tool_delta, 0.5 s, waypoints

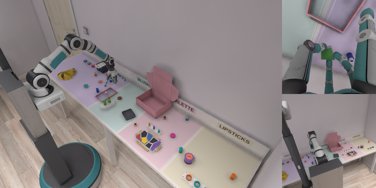R -289 1138 1548, 7 99 8, -30 -6 95, 32, tips 0 -22 146, 100 -33 140, 12 16 146, -17 24 147, -99 -32 140. Base. Camera 1213, -2 65 76, 100 2 0

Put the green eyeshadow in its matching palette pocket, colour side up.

R495429449472462556485t500510495i497501502m494497497r507490495l504501502 B500500500
